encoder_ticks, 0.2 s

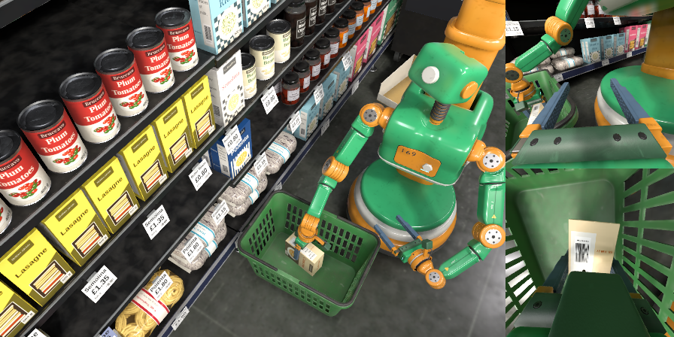R joints 35 15 -30 38 25 -69 108, 386 -239 69, -2 -9 -100, -98 18 0, 59. L joints 40 29 -72 58 -38 89 -121, 243 3 281, -52 -85 -7, -85 52 -4, 80. Torso joints 195. Camera 1073 68 1501, -50 -38 -78, -55 83 -4
2449,2214,1712,2480,2330,1259,3279,59,2505,2374,1234,2708,1617,3056,676,80,195

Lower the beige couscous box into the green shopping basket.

2445,2212,1712,2469,2329,1278,3277,80,2506,2376,1235,2712,1617,3055,679,80,195
